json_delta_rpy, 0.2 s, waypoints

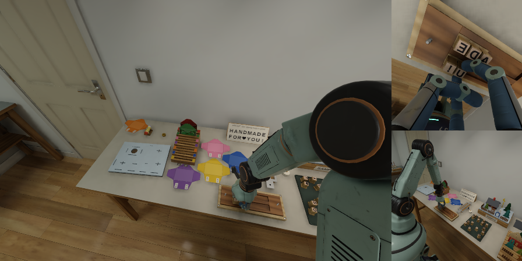R 342 85 53, 2 -1 -100, -1 -100 1, 26, tips 0 29 102, 16 8 147, -14 8 147. Base. Head 11 44. Camera 52 225 737, 70 14 -70, 19 -98 0

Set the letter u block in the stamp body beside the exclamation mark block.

{"arm": {"position": {"x": -0.1, "y": -0.7, "z": 0.0}, "grip": 0.21, "thumb": {"thumb_x": 0.0, "thumb_y": -0.1, "thumb_z": 0.1}, "index": {"index_x": 3.0, "index_y": 2.0, "index_z": 0.0}, "middle": {"middle_x": -2.9, "middle_y": 1.0, "middle_z": 0.0}}}
